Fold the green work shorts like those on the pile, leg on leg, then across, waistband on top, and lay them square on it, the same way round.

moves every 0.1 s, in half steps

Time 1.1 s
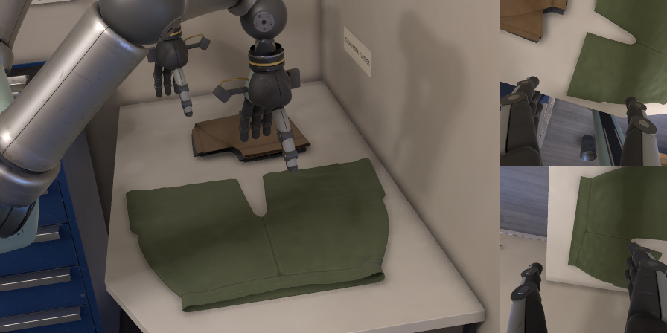C528 R506628504500600500459500591126t500425645i523574647m500574647r477574647e470545438 L452639597501600500542500409126t500576645i523426647m500426647r477426647e380554614

R498498499 L498498499
B502503495
B507510483
R498500499 B515519468
B522527453
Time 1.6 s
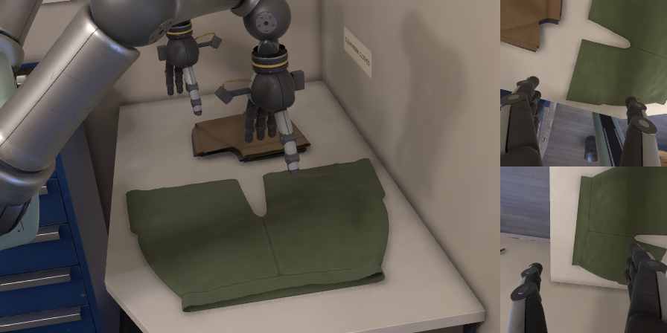C528 R508628501500600500466500594126t500425645i523574647m500574647r477574647e469545439 L461639597501600501535500406126t500576645i523426647m500426647r477426647e388554618

B527534442
R501500503 B531538434
B532539432
B532538432
B529535437
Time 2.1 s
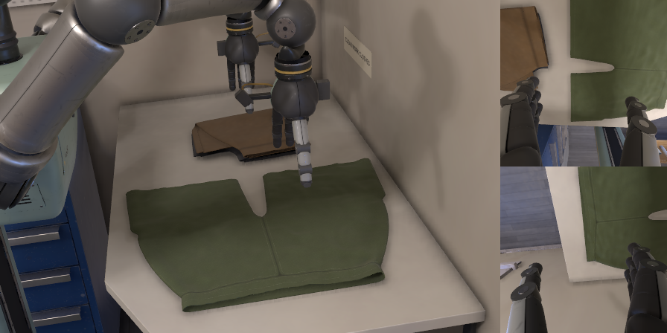C528 R517628492500600500490500600126t500425645i523574647m500574647r477574647e462545440 L495639597501600500511500401126t500576645i523426647m500426647r477426647e427554634

B524530447
B518523460
L493496495 B511514475
hold
hold
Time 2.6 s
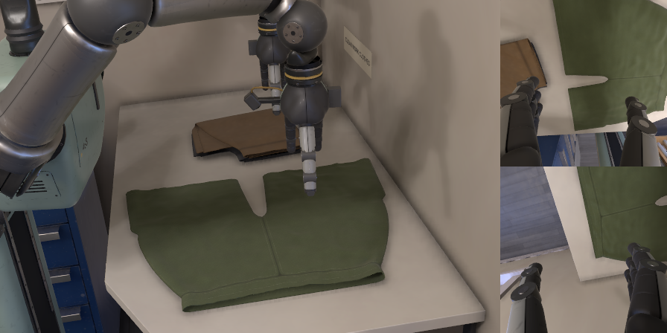C528 R520628486499600500501500600126t500425645i523574647m500574647r477574647e459544440 L509639593500600500500500400126t500576645i523426647m500426647r477426647e450554638

hold
hold
hold
hold
hold
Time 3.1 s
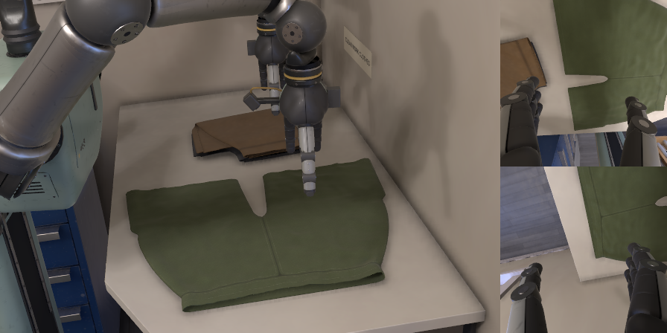C528 R520629486499600500501500600126t500425645i523574647m500574647r477574647e459545441 L509639593501600500500500400126t500576645i523426647m500426647r477426647e449554638

hold
R497498498 L497498498
R501502503500494500500t500503500i500496500m500496500r500496500 L503500499500494500500t500496500i500504500m500504500r500504500
R505508506500490500500t500507500i500493500m500493500r500493500 L509504504500490500500t500493500i500507500m500507500r500507500
R509510508500486500500t500510500i500491500m500491500r500491500 L514506507500486500500t500490500i500510500m500510500r500510500
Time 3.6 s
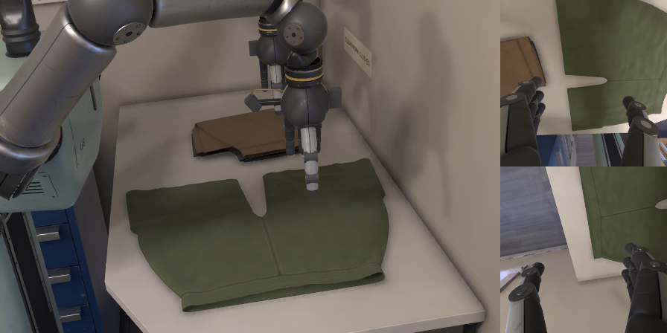C528 R520630487499600500495500600121t500430645i523568647m500568647r477568647e460545442 L510640594501600500505500400121t500570645i523432647m500432647r477432647e450555638

R509510511500484500500t500510500i500490500m500490500r500490500 L515508506500484500500t500489500i500510500m500510500r500510500
R509512511499482497500t500509500i500490500m500490500r500490500 L515506506501482498500t500491500i500510500m500510500r500510500
R511514512499480497500t500507499i500489499m500489499r500489499 L517506507499480497500t500493500i500510500m500510500r500510500
R511516512500478500500t500506499i500489499m500489499r500489499 L520508506498478499500t500494500i500511500m500511500r500511500
R513516516500476500500t500506500i500489500m500489500r500489500 L523510509500476500500t500494500i500511500m500511500r500511500
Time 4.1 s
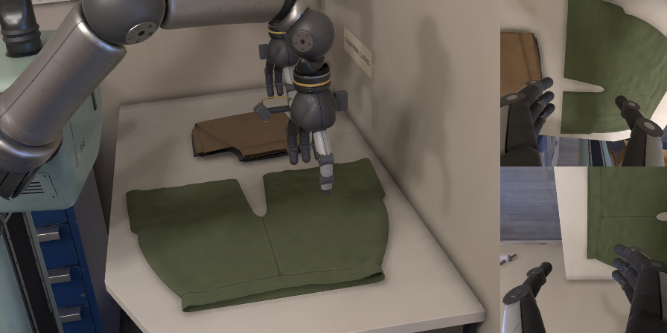C528 R524634491500600499476501597093t500441645i523551646m500551646r477551646e463546446 L516642596501600499524499403093t500559646i523448647m500448647r477448647e453557637

R515516517501474498500t500507499i500490500m500490500r500490500 L525512510501474498500t500493500i500511500m500511500r500511500
R515520517499472497500t500508499i500489500m500489500r500489500 L523512509501474498500t500492499i500511500m500511500r500511500
R515522517499472497500t500509500i500489500m500489500r500489500 L526512508499472497500t500491499i500511500m500511500r500511500
R517520517501472498500t500510500i500488500m500488500r500488500e524522519 L528514509499470497500t500491500i500512500m500512500r500512500
R519522518501470498500t500510500i500495500m500495500r500495500e526524518 L528516509500470500500t500490500i500505500m500505500r500505500
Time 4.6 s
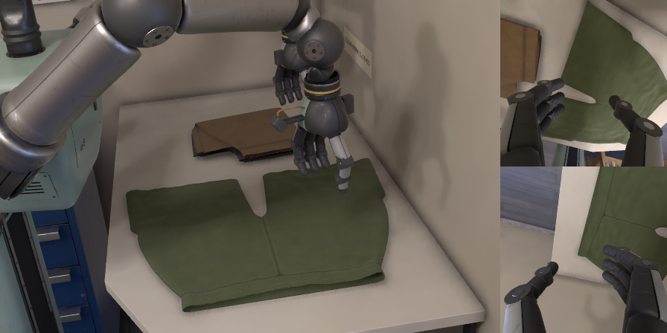C528 R529640496501600500451501587065t500452645i523535646m500535646r477535646e467549451 L523647599502600500549498413066t500548645i523464647m500464647r477464647e457560636

R519526518499470497500t500510500i500495500m500495500r500495500e523520523 L529518510500470500500t500490500i500505500m500505500r500505500
R516528519499470497500t500510500i500496500m500496500r500496500e523522523 L530520509499470497500t500490500i500504500m500504500r500504500
R516530519500468500500t500510500e526530518 L529522510499468497500t500490500
R517530517500468500500t500504500e526528523 L529522510501468498500t500497499i500503499m500503499r500503499
R519532518499468497500t500514497i500491498m500491498r500491498e522524525 L530524509501468498500t500486497i500509498m500509498r500509498
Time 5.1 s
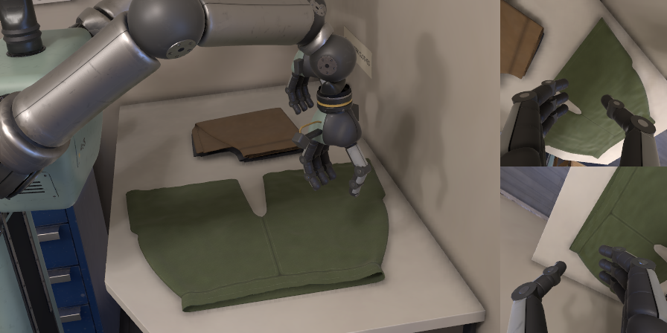C528 R535648502502600500428502569049t500464645i523531646m500531646r477531646e473555456 L532653602503600500573498432049t500536645i523469646m500469646r477469646e463565633

R519534518499468497500t500502500i500499500m500499500r500499500e521528522 L530526509501468498500t500498500i500501500m500501500r500501500
R517536517501468498500t500504500i500499500m500499500r500499500e524534519 L530528509499468497500t500496500i500501500m500501500r500501500
R517538517501468498500t500498501i500504501m500504501r500504501e522534520 L533532508499468497500t500501501i500496501m500496501r500496501
R517540514499468497500e522536520 L531532507500468500500
R518542513499468497500e524540519 L529534508500470500500
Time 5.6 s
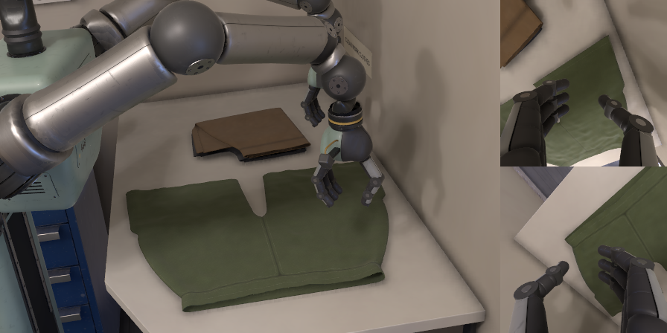C528 R540659507504600500410503543045t500468645i523530647m500530647r477530647e478563462 L542662605503600500590497457045t500532645i523470647m500470647r477470647e470571629

R517544514501470498500e522538520 L529536508499470497500
R515544513500472500500e521540522 L530538506499470497500
R514544512498472499500e520544524 L528538505500472500500
R515544510498472499500e517542524 L525538505500474500500
R515544510499472497500e517542524 L525538505499474497500
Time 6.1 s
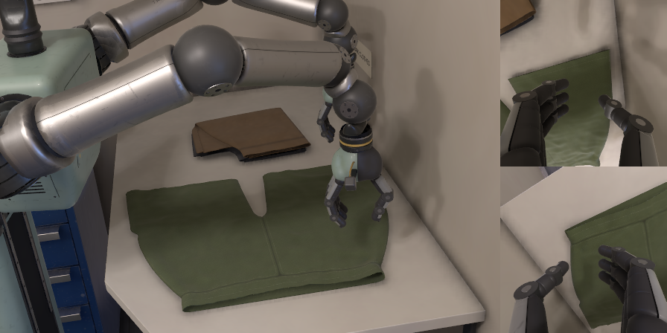C528 R546672511504600500401504517046t500468645i523531647m500531647r477531647e484573467 L550673607503600501598497483045t500532645i523469647m500469647r477469647e476580624

R513542509499474497500e517544521 L524538504499474497500
R512540508500476500500 L522536503500476500500
R512540508500478500500 L522534503500478500500
R510538507500480500500e511544522 L519532504499478497500
R508534506498482499500e510542521 L516530501499480497500
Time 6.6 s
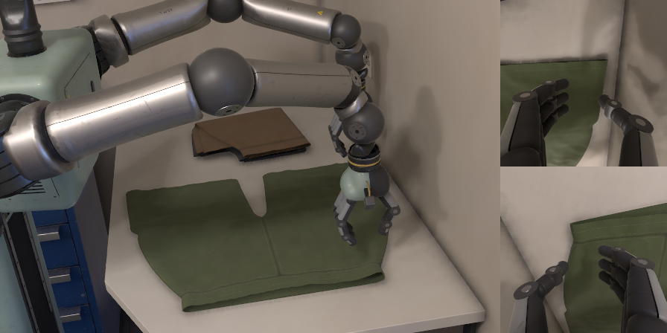C528 R549683513503600501400503495046t500468645i523531647m500531647r477531647e487583472 L557684609504600501600496505045t500532645i523469647m500469647r477469647e481589618

R508530506499482497500e508536520 L516526501500484500500
R507524505501484498500e506532516 L513522502500486500500
R505522503500488500500e504528519 L510518500501488498500
Re503520514 L503508499
R498502499 L497500501500498500500
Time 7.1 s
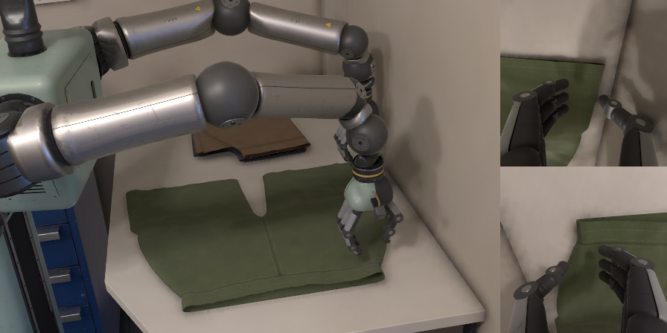C528 R551689515504600500401504485046t500468645i523531647m500531647r477531647e488590475 L560689610504600501599496515045t500532645i523469647m500469647r477469647e484595613

R498498496501500498500
L495498497
R497498498500500500500
hold
hold
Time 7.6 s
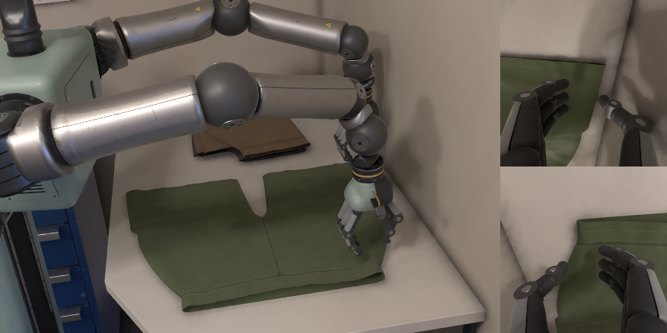C528 R551689515504600501401504484046t500468645i523531647m500531647r477531647e488590475 L560689610504600501599496515045t500532645i523469647m500469647r477469647e484596613

hold
R495496497 L494496498
R493496495 L492494497
hold
hold
hold
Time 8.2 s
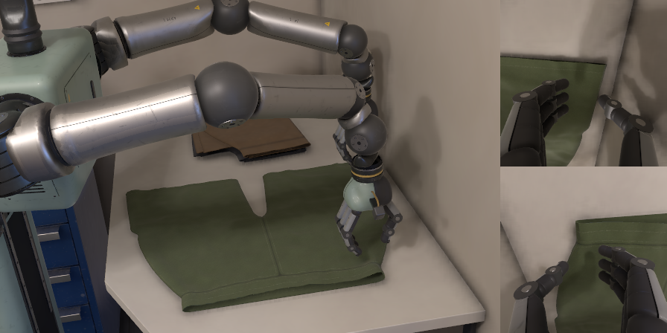C528 R551689514504600501401504484046t500468645i523531647m500531647r477531647e488590474 L560688609504600501599496515045t500532645i523469647m500469647r477469647e484595613

R498502499 L496502499
R499508497 L496508499
R497512498501500503500 L497512498
R498514499499500504500 L497512498
R499516497499500504500 L497514498499500502500
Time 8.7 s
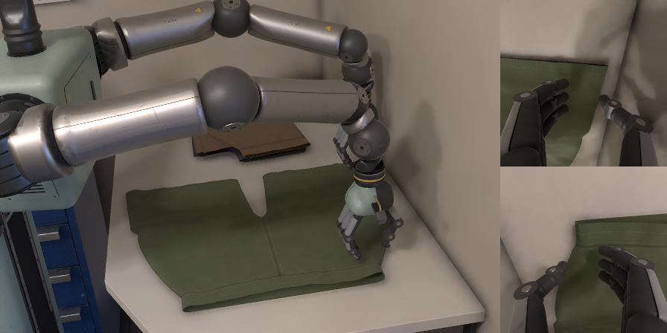C528 R551692514502600500401502484046t500468645i523531647m500531647r477531647e488592477 L560692610504600501599496515045t500532645i523469647m500469647r477469647e484597613

R498516499 L497516498
R499518497501500503500e501534520 L497518498
R499518497499500504500e502542528 L497516498502500501500
R498516499 L496516499501500503500e510532471
R498514499499500502500 L497512498
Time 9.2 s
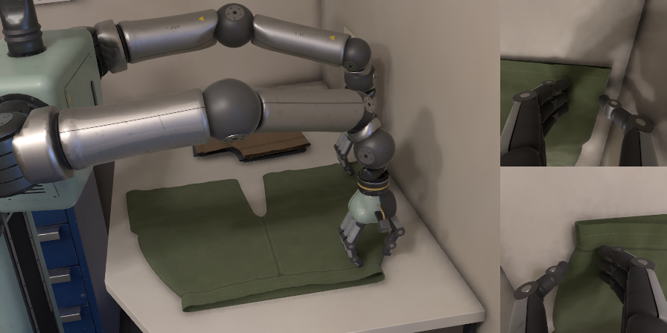C528 R552697514499600500401499484046t500468645i523531647m500531647r477531647e488599481 L560697610502600500599498515045t500532645i523469647m500469647r477469647e486602610

R498512496501500503500 L494512498
R497508498501500503500 L497506498
R497504498 L496502499
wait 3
L494502498
R495502497 L494504498
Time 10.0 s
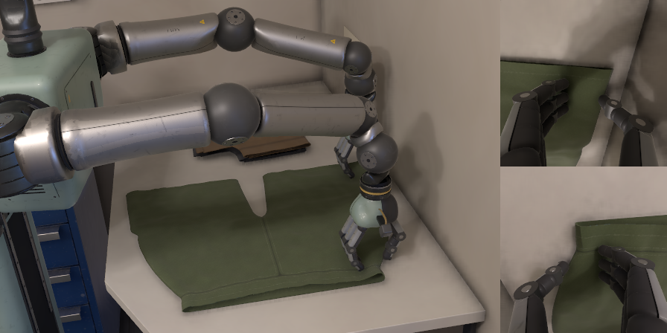C528 R552699514497600500401497484046t500468645i523531647m500531647r477531647e488602484 L560698610502600500599498515045t500532645i523469647m500469647r477469647e486604609

R495504497 L496506499
R497506498 L496508499
R497506498 L496510499i500499500
R496506499 L496512499500500500500m500499500r500499500
hold
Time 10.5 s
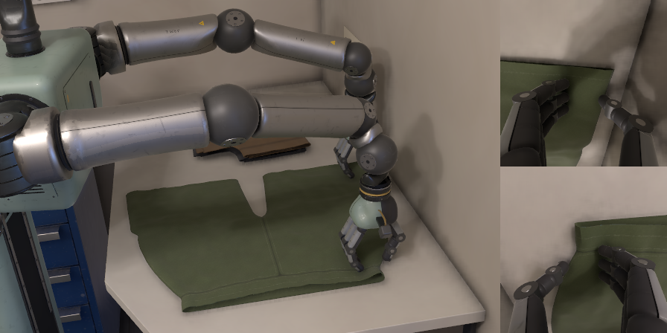C528 R552699514497600500401497484045t500468645i523531646m500531646r477531647e488603485 L560699610501600500599499516045t500532645i523470646m500470646r477470646e486605608

R497506498
Li500498501
Ri500501501 Lm500498501r500498501
Rt500501500i500499501m500499500r500499500 L496512499t500498500i500500501m500500501r500500501
R494506498t500505500i500496500m500495500r500495500 L494512498501500503500t500495500i500504501m500504501r500504501
R492506497 L492510497500500507500
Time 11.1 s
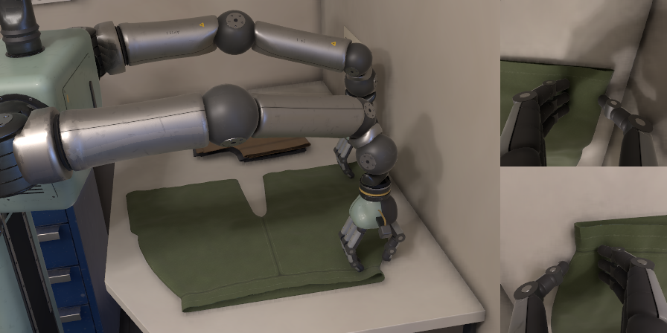C528 R552699514497600499401497484043t500468645i523529646m500529646r477529646e488603484 L560699609500600500599500516042t500531645i523471646m500471646r477471646e487606605

R492506497t500505500i500496500m500495500r500495500 L492508497t500495500i500504500m500504500r500504500
R492506497t500505500i500496500m500495500r500495500 L492510497t500495500i500505500m500505500r500505500
R491506499t500505500i500496501r500495500 L488510499t500495500i500505500m500505500r500505500
R491506499t500505500i500496501m500495500r500495500 L487510498i500505500m500505500r500505500
R492506497t500505500i500496501m500496500r500495500 L487510498t500496500i500505500m500505500r500505500
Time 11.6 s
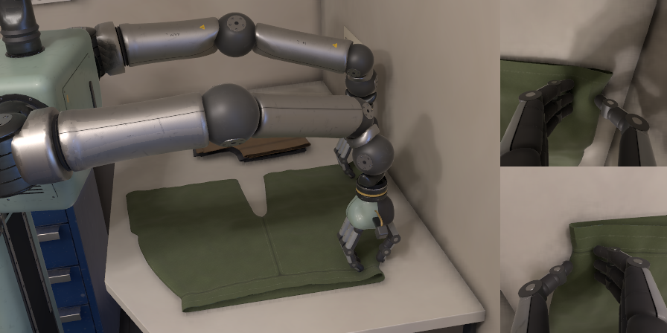C528 R550699514497600500401497484031t500475645i523523646m500523646r477523646e488601482 L559699609498600500599502516031t500526645i523478646m500477646r477477647e487606605

R492506497t500505500i500496500m500496500r500495500 L488510499t500496500i500505500m500505500r500505500
R492506497t500505500i500496500m500496500r500495500 L488510499t500496500i500505500m500505500r500505500
R492506497t500505500i500496500m500496500r500495500 L488510499t500496500i500505500m500505500r500505500
R492506497t500505500i500497501m500496500r500495500 L488510499t500496500i500504500m500505500r500505500
R492506497t500505500i500497501m500496500r500495500 L488510499t500496500i500504500m500504500r500505500
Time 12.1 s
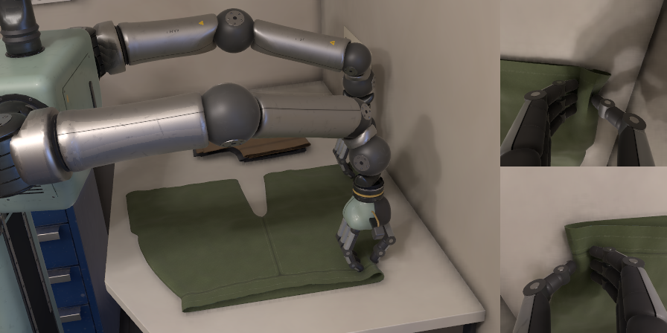C528 R548699514497600500401497484019t500481645i523517646m500517646r477517646e489600479 L557699609498600500599502516019t500521644i523484646m500484646r477484646e486604608

R492506497t500505500i500497501m500496501r500495500 L488510499i500504500m500504500r500504500
R492506497t500505500i500497501m500496501r500495500 L488508499t500497500i500504500m500504500r500504500
R494506498t500505500i500497501m500496500r500495500 L488508499t500497501i500504501m500504501r500504501
R494506498t500505500i500497501m500495500r500495500 Lt500497501i500503501m500503501r500504501
Rt500506500i500496501m500495500r500495500 L493510500t500496501i500504501m500504501r500504501
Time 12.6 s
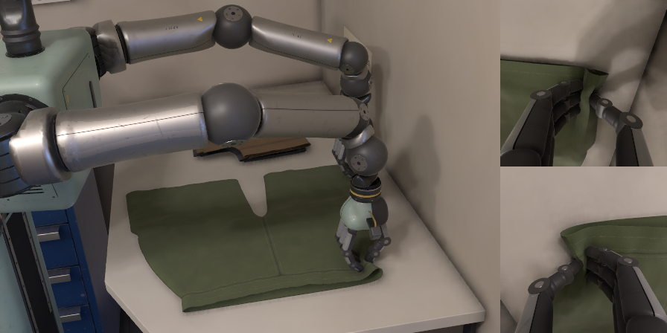C528 R547699514497600500401497484007t500486645i523512646m500511646r477511647e489599478 L556699609498600500599502516010t500518645i523490647m500490647r477489647e485603611

R497508498i500496500m500495500r500495500 L493510500t500495500i500505500m500505500r500505500
Rt500507499i500496500m500495500r500495500 Lt500499500i500505500m500506500r500506500
Rt500507499i500495500m500495500r500494500 Li500506500m500506500r500506500
Rt500502499m500499500r500494500 Li500506500m500501500r500506500
Ri500495500r500494499 Lt500498499i500501499m500502499r500502499
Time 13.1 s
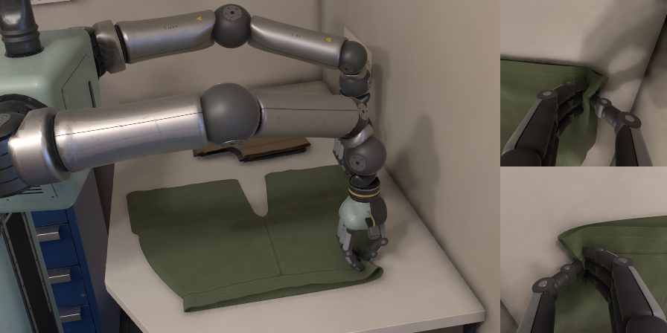C528 R547699514497600500401497484002t500488646i523507647m500508647r477505648e489599477 L555698609498600500599502516007t500518646i523496647m500493648r477495647e485603612

Ri500495500 Lt500485494i500506496m500509496r500507496
Ri500495500r500497499 Lt500473487i500512493m500515493r500513493
Rt500509497i500497499m500496499r500495498 Lt500466480i500516491m500520490r500517491
Rt500521489i500491495m500490495r500489494 Lt500471482i500514493
Rt500532481i500485492m500484492r500483491
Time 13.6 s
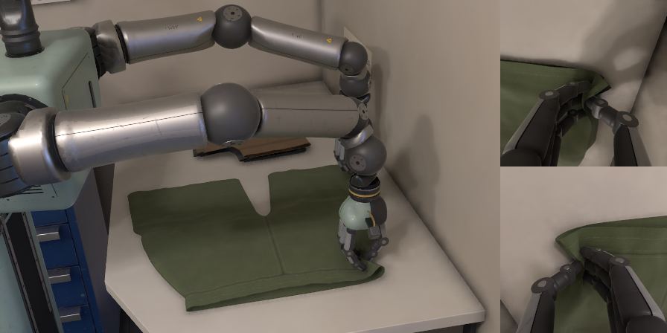C528 R547699514497600500401497484001t500489646i523503646m500508647r477502646e489599477 L555699609498600500599502516000t500511643i523501644m500493646r477504643e485603611

Rt500534478i500484491m500481491r500482490 Lr500509495
Rt500532479i500487493m500481491
hold
Ri500496498r500487493
hold
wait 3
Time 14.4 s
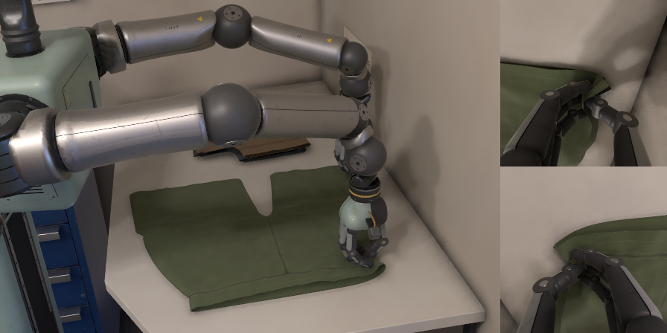C528 R547700514497600500401497484000t500492645i523492640m500510646r477497645e489599477 L555699608498600500599502516000t500511643i523502644m500493646r477504643e485603612

hold
hold
R495502494 L493500500
R492496494 L491492499
R491490496498500499500 L488480499501500498500
R489484495499500497500 L486470500t500473483
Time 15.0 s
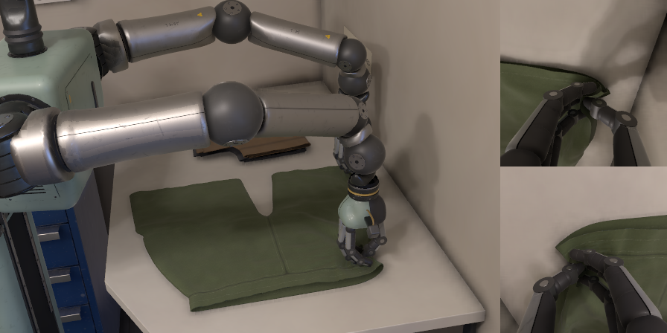C528 R546698514498600500401498484000t500493644i523490639m500510646r477495644e489598475 L554696608498600500599502515000t500507642i523510640m500491648r477504643e484601615

R487480494m500479491 L486464500i500504498
R487478494499502497500 L485462497t500476485m500523489r500510495
R487476494 L485462497501500498500r500510494
R487476494 L484460499m500524489
R485474494499500497500 L481454499501498496500
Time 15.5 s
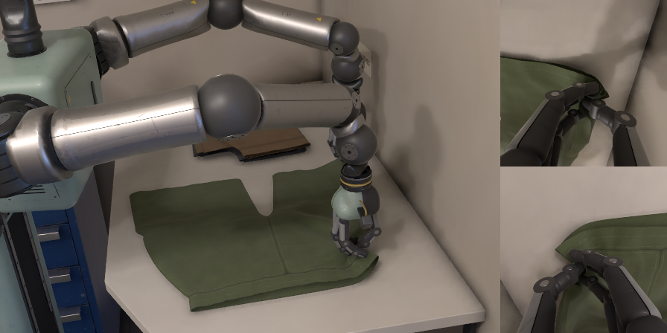C528 R543693514499600500401499484000t500493644i523489639m500510646r477494643e489593471 L551687607499600500599501515000t500506641i523511639m500490648r477504643e481594621

R485472494501500496500 L480452498
R485470494501502496500 L478450497501500496500
R486470493501502496500 L478452497501500496500
R486470493502500494500 L475450497502500494500e479468524
R483468493502500494500 L475448497502500494500e475460522
